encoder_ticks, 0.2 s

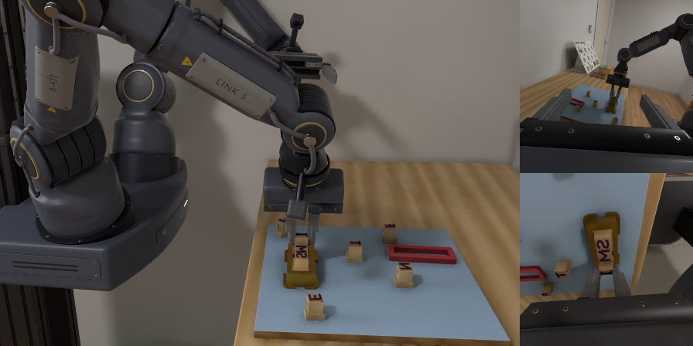R joints 35 31 36 106 -20 51 96, 435 -194 865, -3 39 -92, -100 -7 0, 19. L joints 1 15 -20 120 75 80 45, 413 118 1058, 28 -96 -7, -96 -28 8, 110. Torso joints 455. Base. Camera 477 -951 1236, -13 93 -34, 99 14 0
2446,2406,2455,3250,1824,2633,3143,19,2063,2219,1820,3415,2898,2954,2557,110,455,0,0,2048

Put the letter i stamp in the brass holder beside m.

2446,2413,2450,3252,1820,2625,3142,13,2063,2219,1820,3414,2898,2954,2557,110,455,0,0,2048
